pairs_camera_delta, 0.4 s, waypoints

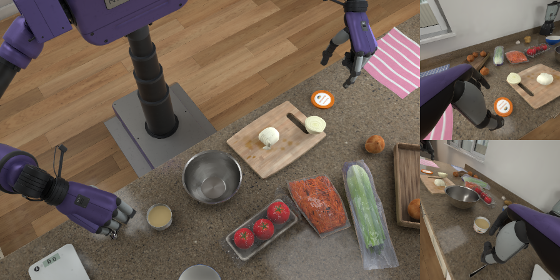R -316 251 1516, 29 36 89, 88 27 -39, 13, tips 29 53 196, 30 108 198, 11 76 130, -17 71 115, -37 68 104. L 513 -277 1732, -31 66 68, -48 -73 49, 78, tips 27 -10 218, 26 -153 219, 11 -76 130, -17 -70 116, -37 -69 104. Camera 2400, -6 -53 -85

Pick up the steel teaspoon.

R: position x=-33 y=-3 z=+7 rotation rx=-7.6 ry=-15.0 rz=-16.2 grip=-3 thumb thumb_x=+0 thumb_y=+1 thumb_z=+0 index index_x=+0 index_y=-1 index_z=+0 middle middle_x=+0 middle_y=+0 middle_z=+0 ring ring_x=+0 ring_y=+0 ring_z=+0 little little_x=+0 little_y=+0 little_z=+0 | L: position x=-4 y=-35 z=-27 rotation rx=+0.4 ry=-0.1 rz=+0.4 grip=+1 thumb thumb_x=+0 thumb_y=+0 thumb_z=+0 index index_x=+0 index_y=+0 index_z=+0 middle middle_x=+0 middle_y=+0 middle_z=+0 ring ring_x=+0 ring_y=+0 ring_z=+0 little little_x=+0 little_y=+0 little_z=+0
